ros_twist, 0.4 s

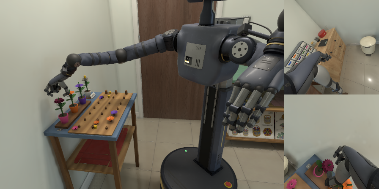R 736 -377 180, 7 0 -100, 87 -49 6, 33, tips 15 14 108, 15 80 109, 6 44 74, -10 40 66, -22 39 60. L 423 440 360, 0 0 -100, -100 0 0, 96, tips 15 12 123, 21 -106 124, 4 -106 125, -13 -107 122, -28 -104 102. Base. Camera 803 624 588, -46 -78 -43, -85 53 -5

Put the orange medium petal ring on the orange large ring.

right_twist: {linear: {x: -0.157, y: 0.115, z: 0.027}, angular: {x: 0.00, y: 0.02, z: 0.02}}
right_gripper: {position: 0.034}
right_thumb: {thumb_x: 0.000, thumb_y: -0.001, thumb_z: 0.003}
right_index: {index_x: 0.000, index_y: 0.001, index_z: 0.003}
right_middle: {middle_x: 0.000, middle_y: 0.000, middle_z: 0.000}
right_ring: {ring_x: 0.000, ring_y: 0.000, ring_z: 0.000}
right_little: {little_x: 0.000, little_y: 0.000, little_z: 0.000}
left_twist: {linear: {x: 0.000, y: 0.000, z: 0.000}, angular: {x: 0.00, y: 0.00, z: 0.00}}
left_gripper: {position: 0.096}
left_thumb: {thumb_x: 0.000, thumb_y: 0.000, thumb_z: 0.000}
left_index: {index_x: 0.000, index_y: 0.000, index_z: 0.000}
left_middle: {middle_x: 0.000, middle_y: 0.000, middle_z: 0.000}
left_ring: {ring_x: 0.000, ring_y: 0.000, ring_z: 0.000}
left_little: {little_x: 0.000, little_y: 0.000, little_z: 0.000}
cmd_vel: {linear: {x: 0.000, y: 0.000}, angular: {z: 0.000}}
